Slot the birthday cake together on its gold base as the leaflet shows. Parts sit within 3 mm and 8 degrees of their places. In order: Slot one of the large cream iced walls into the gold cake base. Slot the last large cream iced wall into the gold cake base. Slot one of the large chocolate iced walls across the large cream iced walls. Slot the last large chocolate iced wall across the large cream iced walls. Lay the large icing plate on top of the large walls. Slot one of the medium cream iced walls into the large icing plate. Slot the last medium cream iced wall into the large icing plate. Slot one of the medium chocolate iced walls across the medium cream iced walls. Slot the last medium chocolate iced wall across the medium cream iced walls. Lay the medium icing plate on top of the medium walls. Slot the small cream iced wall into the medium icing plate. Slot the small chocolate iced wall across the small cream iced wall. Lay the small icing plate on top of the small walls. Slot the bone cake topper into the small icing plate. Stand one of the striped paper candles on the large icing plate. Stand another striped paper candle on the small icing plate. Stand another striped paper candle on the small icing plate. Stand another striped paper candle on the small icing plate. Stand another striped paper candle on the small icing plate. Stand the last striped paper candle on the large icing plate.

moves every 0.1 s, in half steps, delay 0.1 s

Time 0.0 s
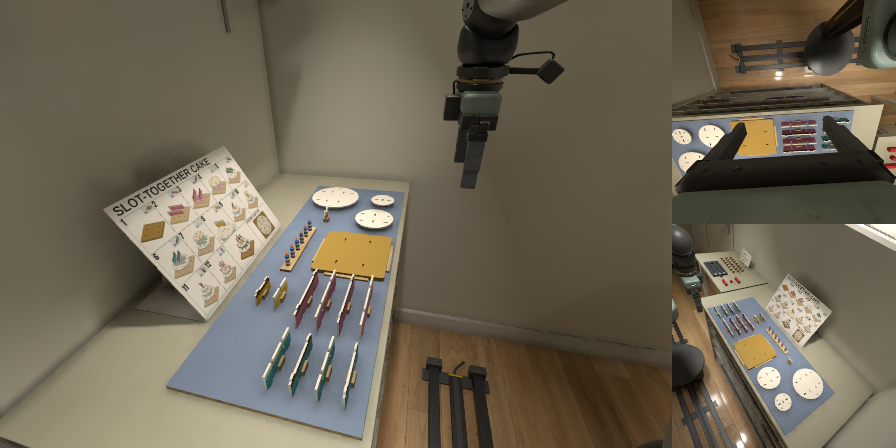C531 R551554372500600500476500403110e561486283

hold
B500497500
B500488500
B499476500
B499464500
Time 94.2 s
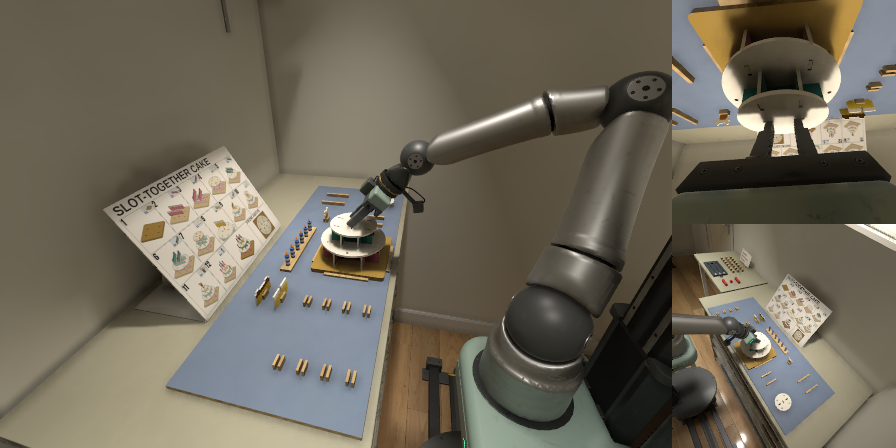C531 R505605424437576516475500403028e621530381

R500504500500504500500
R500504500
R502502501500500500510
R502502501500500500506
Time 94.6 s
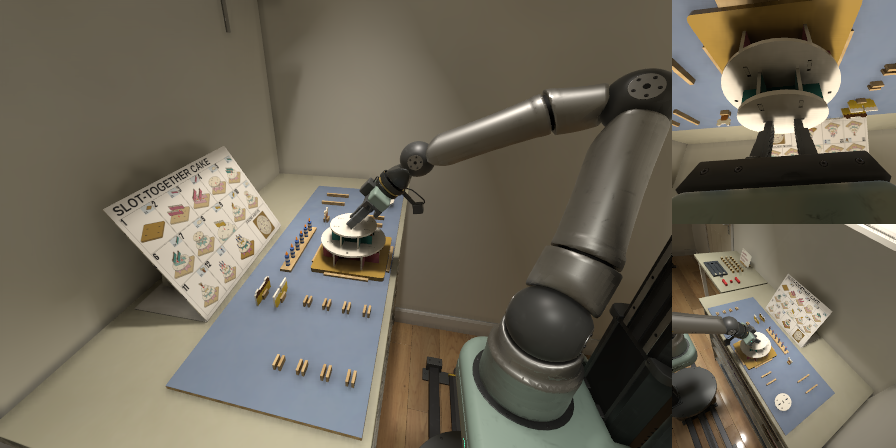C531 R505606424437576517474500403036e620529380

R500502500
hold
R500498500
R498478499
R496460495501496498486e511504497
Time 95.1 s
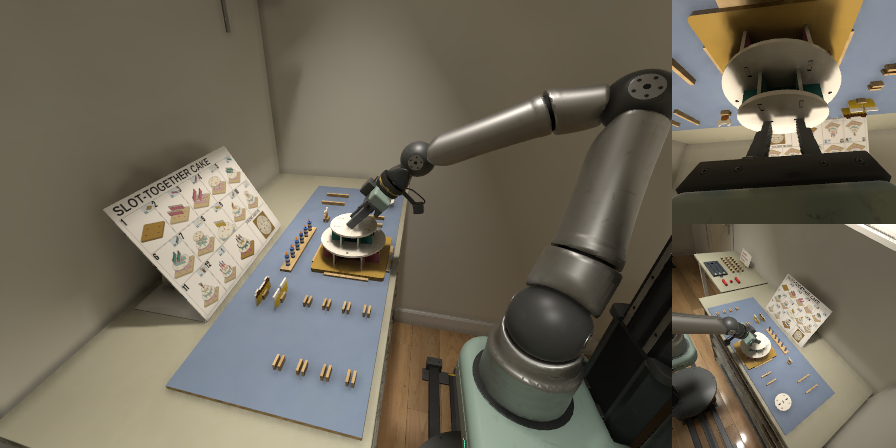C531 R506605424437576517474500404034e621529380

R484468484504486493500e500508512
R471484471507474488500
R463500464509468485500
R463510464509466485500
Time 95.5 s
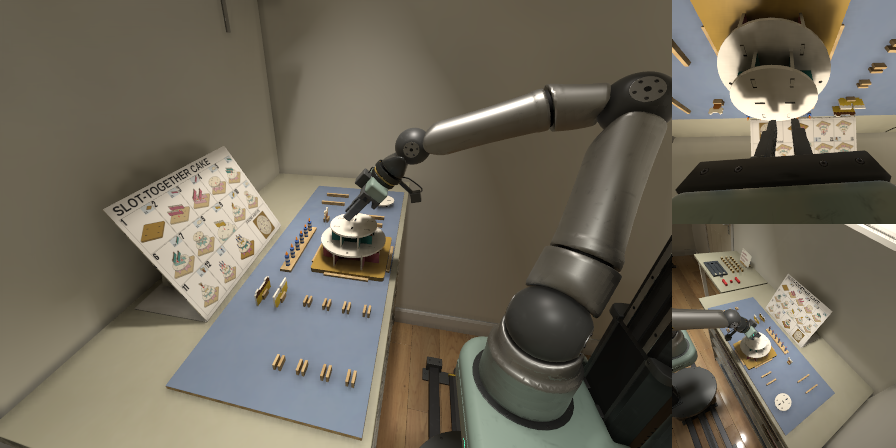C531 R501599419440579512488505401020e618531384

R465516465506466485500
R467514466508468486500
R467514466509468485500
R468514467509466485500
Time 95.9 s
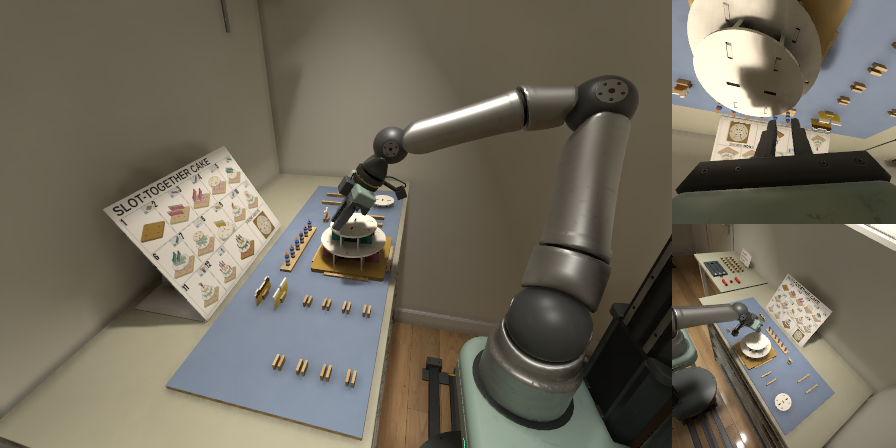C531 R493602412448586503514512402020e608532392

R470514468508466486500
R470512468508468486500
R469512470509468485500
R471514471507468484500
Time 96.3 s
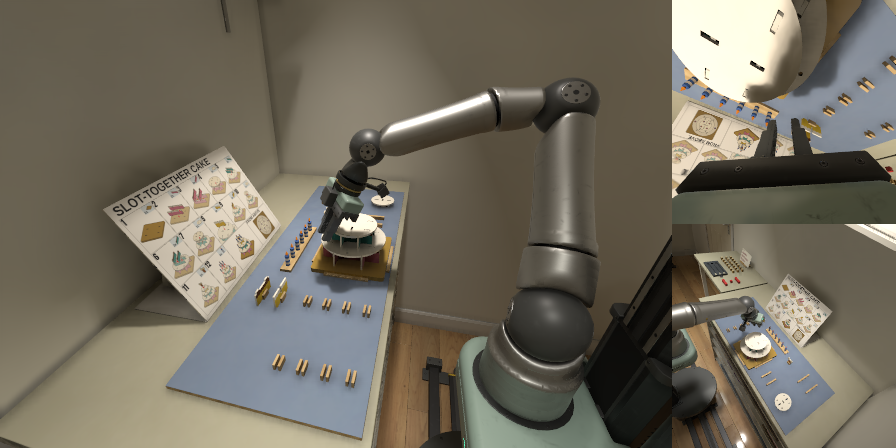C531 R486605404459591496541515410020e597533398

R470514468506466485500
R469512470508466486500
R469512470508468486500
R470512468509468485500
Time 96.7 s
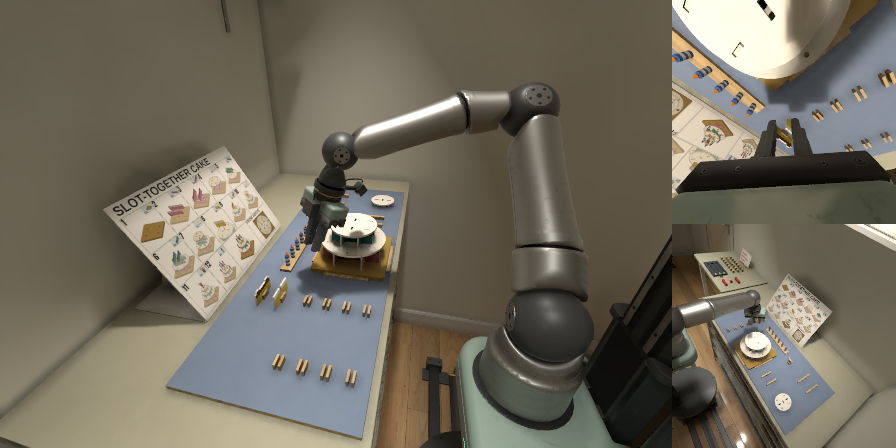C531 R479608398471596493564514425020e583535402

R471512471509468485500e436514513
R469512470508468486500
R468514472508466486500
R467514469509466485500
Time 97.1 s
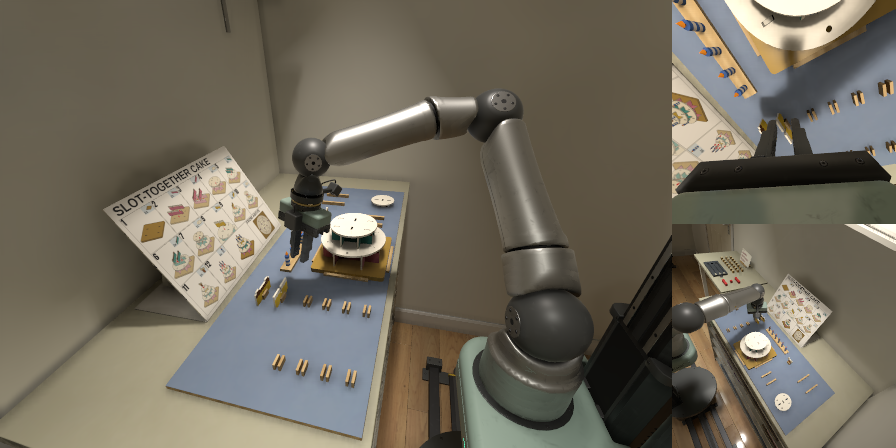C531 R473611391484599494583510444020e568539405

R467514469509468485500
R467514469508468486500
R471524474507472488500
R477534480505480491500
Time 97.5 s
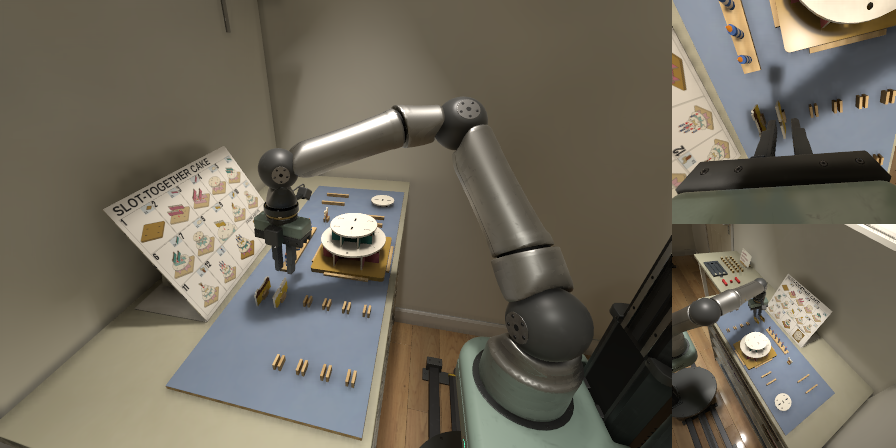C531 R465614384497600498595502467020e553542403

R488534488503488495500
R497528498e488514509
R500516500e498510508
hold
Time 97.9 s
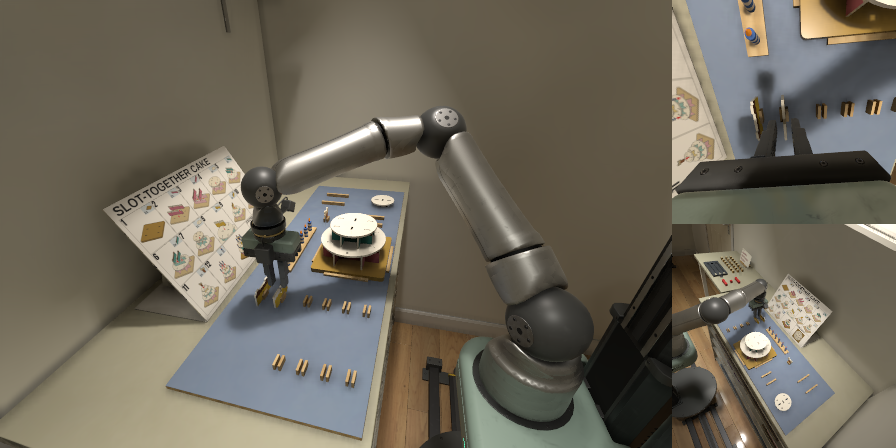C531 R463621382501600499597499475020e549545404

hold
hold
R500512500
R502526501501502503500
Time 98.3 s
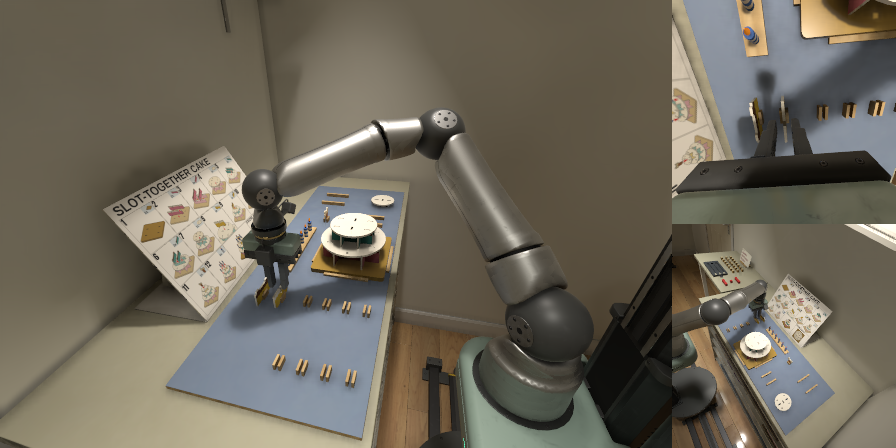C531 R463622382500600500597500475020e549545404

R502528501
R502520501
R500512500
hold
